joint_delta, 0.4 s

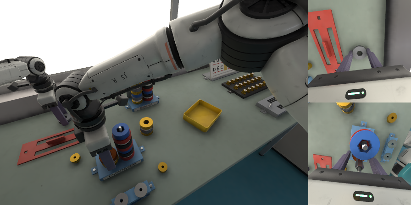R joints 115 -15 -118 79 -57 64 -32, 380 127 909, 0 0 -100, -92 -39 0, 71. L joints 94 36 -111 50 105 -77 -55, 602 374 864, 0 0 -100, 91 40 0, 55. Torso joints 350. Base. Head -4 41. Camera 154 -6 1327, 75 -6 -66, -8 -100 0

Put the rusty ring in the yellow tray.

R500500500500500500500474 L500500500500500500500490 B500500500
